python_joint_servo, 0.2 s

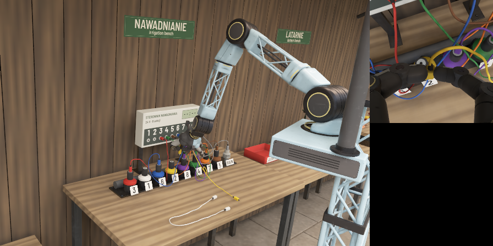R joints 15 59 14 114 32 -42 80, 786 -115 195, 63 -30 -72, -55 -83 -13, 7, tips 0 -18 157, 30 126 155, 0 13 159, -30 126 156. Torso joints 776. Camera -219 1373 868, 53 -80 -28, -82 -57 8
arm.servo_j([0.265, 1.034, 0.239, 1.989, 0.555, -0.733, 1.405])
arm.gripper.move(0.007)
arm.move_thumb(0.000, -0.018, 0.157)
arm.move_index(0.030, 0.126, 0.155)
arm.move_middle(0.000, 0.013, 0.159)
arm.move_ring(-0.030, 0.126, 0.156)
torso.move(0.776)

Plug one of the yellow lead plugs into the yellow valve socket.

arm.servo_j([0.167, 1.115, 0.184, 1.927, 0.540, -0.921, 1.370])
arm.gripper.move(0.000)
arm.move_thumb(0.000, -0.001, 0.147)
arm.move_middle(0.000, -0.014, 0.141)
arm.move_ring(-0.030, 0.125, 0.156)
